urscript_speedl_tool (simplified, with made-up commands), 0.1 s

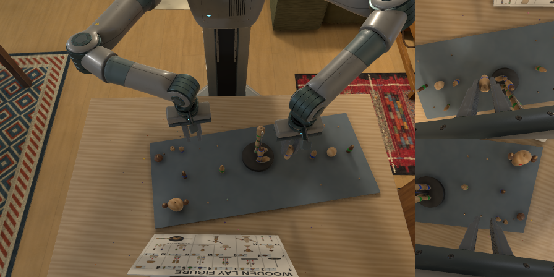R -99 920 511, 1 100 0, -99 1 -11, 26. L 213 915 450, 0 100 0, -99 0 -13, 26. Base. Camera 1089, -5 88 48, 100 6 0

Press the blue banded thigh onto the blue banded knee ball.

right: speedl(in_tool([-0.005, 0.194, 0.104, 0.01, 0.00, 0.03]), a=5)
right: rq_move(204)
left: speedl(in_tool([-0.080, 0.148, -0.046, 0.00, 0.00, 0.00]), a=5)
left: rq_move(255)
set_base([0.000, 0.000, 0.00])
